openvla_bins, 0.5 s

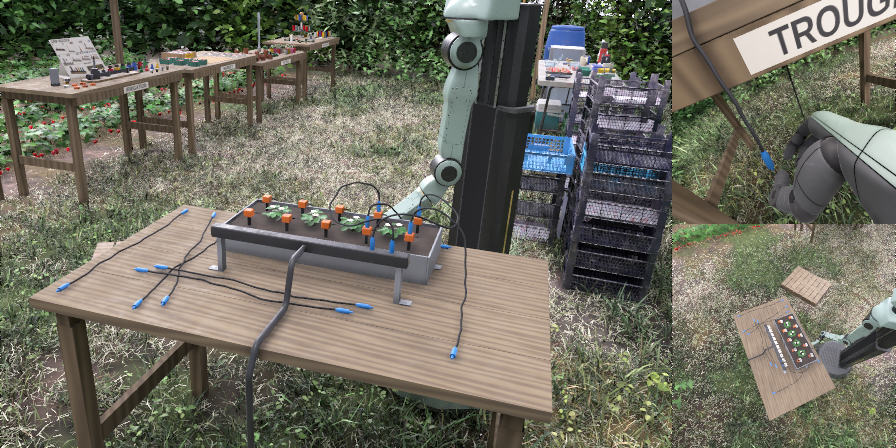R 207 235 2006, 60 75 -26, -69 32 -66, 9, tips 23 36 129, 24 76 131, 8 52 89, -13 48 79. Base. Camera 1507, 3 -93 -38

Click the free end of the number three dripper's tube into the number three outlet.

137 129 117 134 127 127 21 128 128 128 128 128 128 128 128 128 128 128 128 128 128 128
